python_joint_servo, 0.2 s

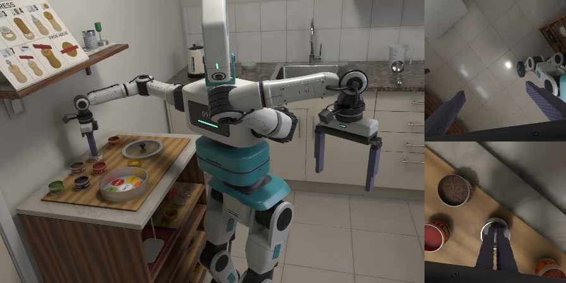R joints 92 97 -96 79 90 -86 13, 310 -662 48, 0 0 -100, -52 -86 0, 6. L joints 120 2 61 117 50 98 51, 138 507 288, 0 0 -100, 0 -100 0, 128. Torso joints 375. Base. Camera 909 885 811, -59 -68 -44, -72 69 -9
right.servo_j([1.610, 1.691, -1.677, 1.380, 1.578, -1.508, 0.233])
right.gripper.move(0.006)
left.servo_j([2.096, 0.029, 1.067, 2.037, 0.881, 1.708, 0.888])
left.gripper.move(0.128)
torso.move(0.375)
base.move(0.000, 0.000, 0.000)

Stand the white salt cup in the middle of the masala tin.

right.gripper.move(0.027)
